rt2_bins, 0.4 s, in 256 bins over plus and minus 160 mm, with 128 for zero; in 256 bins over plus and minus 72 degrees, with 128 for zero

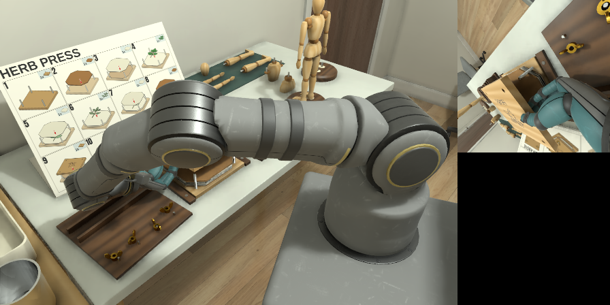R 464 -114 79, -20 -96 22, -14 -19 -97, 7, tips 13 27 105, 17 47 105, 4 47 105. Base. Camera 112 434 586, 30 -73 -61, -93 -36 -2

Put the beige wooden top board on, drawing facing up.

0 128 128 118 128 127 127 255 127 128 128 128 128 128 128 128 128 128 128 128
